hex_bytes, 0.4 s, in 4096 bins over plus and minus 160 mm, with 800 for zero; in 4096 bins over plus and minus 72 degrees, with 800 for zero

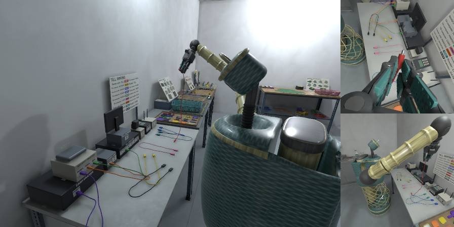R 99 108 1441, -43 81 -39, -67 0 74, 11. Base. Camera 1474, 1 31 95, 100 -2 0

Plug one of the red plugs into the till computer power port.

A347FA50980380B7FAF47800800800
